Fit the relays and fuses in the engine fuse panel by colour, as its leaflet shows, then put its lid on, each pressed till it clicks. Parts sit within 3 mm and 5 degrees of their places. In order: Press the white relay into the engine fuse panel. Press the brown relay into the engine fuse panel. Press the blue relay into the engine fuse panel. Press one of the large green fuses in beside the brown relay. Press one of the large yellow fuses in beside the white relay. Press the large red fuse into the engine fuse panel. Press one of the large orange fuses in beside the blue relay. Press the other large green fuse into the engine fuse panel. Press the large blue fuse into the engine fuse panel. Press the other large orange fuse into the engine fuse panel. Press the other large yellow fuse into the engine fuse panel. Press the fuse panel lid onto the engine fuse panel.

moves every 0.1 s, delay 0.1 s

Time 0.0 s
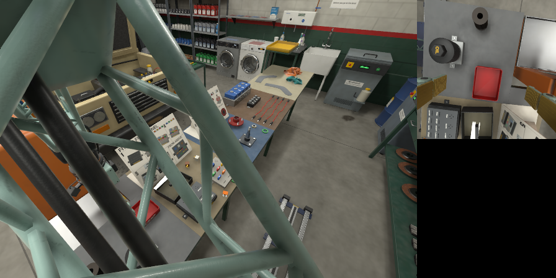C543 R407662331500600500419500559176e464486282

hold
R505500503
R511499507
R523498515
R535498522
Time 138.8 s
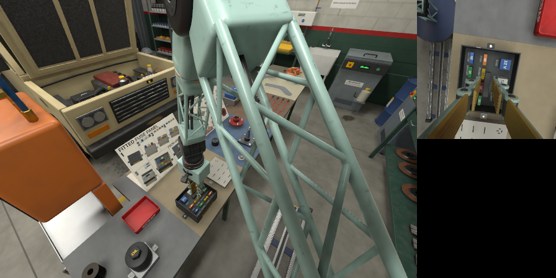C543 R484692362500600500419500559028e501498322

R503475497
R507468495
R514467490
R518470487499500500540
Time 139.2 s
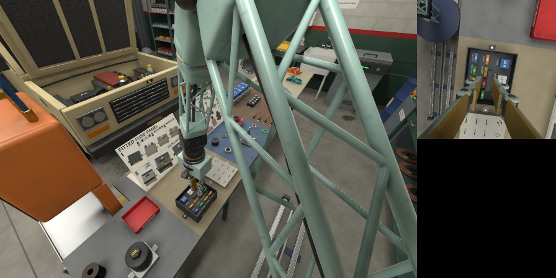C543 R486681360500600501419499558028e504490316

R517476488499501500540
R515482489499501500540
R510489493499500499540
R506493495499500499540
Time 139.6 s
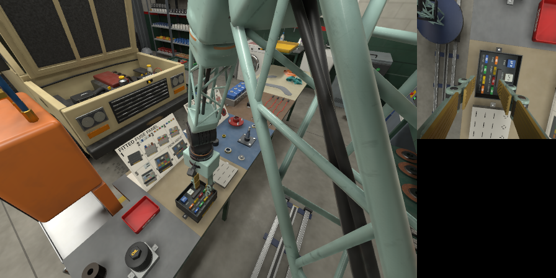C543 R493671355499600501419499559064e511480308

R503497498499500499529
hold
hold
R499500500
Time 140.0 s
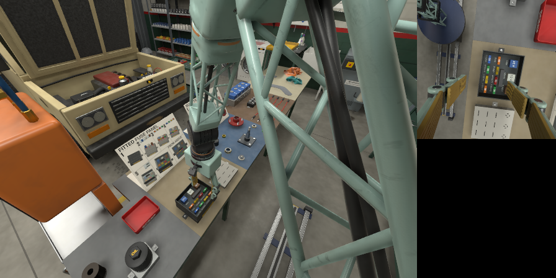C543 R494670354500600500419500559100e512479306

hold
hold
hold
hold
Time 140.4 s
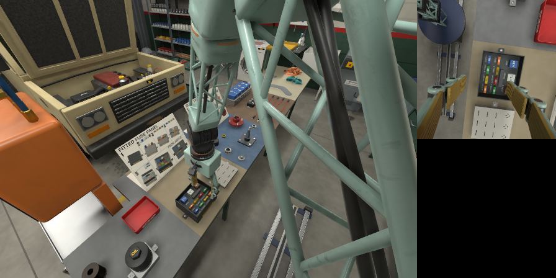C543 R494670354500600500419500559100e512479306

hold
hold
hold
hold
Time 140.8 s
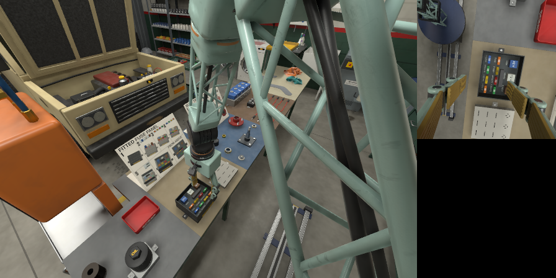C543 R494670354500600500419500559100e512479306

done
